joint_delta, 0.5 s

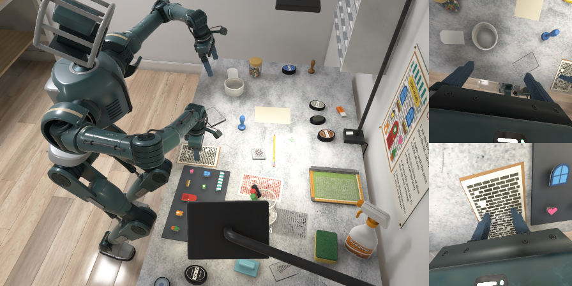R joints 102 18 -111 101 99 -71 -102, 415 -31 13, 0 0 -100, 3 -100 0, 44. L joints 108 72 -86 119 -86 95 47, 413 312 184, 27 0 -96, 0 -100 0, 110. Torso joints 265. Base. Camera 663 -948 1086, -13 67 -73, 98 18 -2

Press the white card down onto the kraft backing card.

R524502496536514503526501 L503498502497503504500500 T498 B500500500
